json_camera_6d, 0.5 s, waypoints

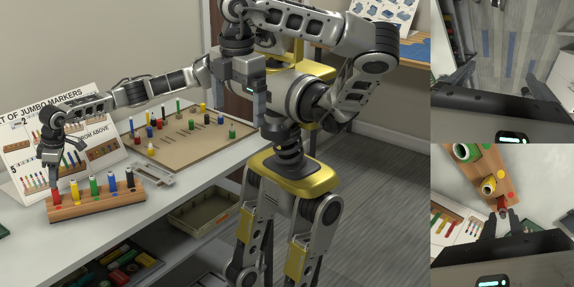R -487 110 1553, -13 88 45, 11 46 -88, 26. L 45 -64 1006, 4 88 47, 61 35 -71, 110. Base. Camera 935, -4 -88 -47
{"right": {"position": [-0.487, 0.110, 1.553], "rotation": [0.986, 0.065, 0.155, 0.108, 0.462, -0.880], "gripper": 0.026}, "left": {"position": [0.045, -0.064, 1.006], "rotation": [0.791, -0.315, 0.524, 0.611, 0.352, -0.710], "gripper": 0.110}, "base": [0.000, 0.000, 0.000]}

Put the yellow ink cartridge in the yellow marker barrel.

{"right": {"position": [-0.451, 0.039, 1.608], "rotation": [0.992, 0.121, 0.039, -0.022, 0.468, -0.883], "gripper": 0.031}, "left": {"position": [0.045, -0.064, 1.005], "rotation": [0.791, -0.315, 0.525, 0.611, 0.351, -0.710], "gripper": 0.110}, "base": [0.000, 0.000, 0.000]}
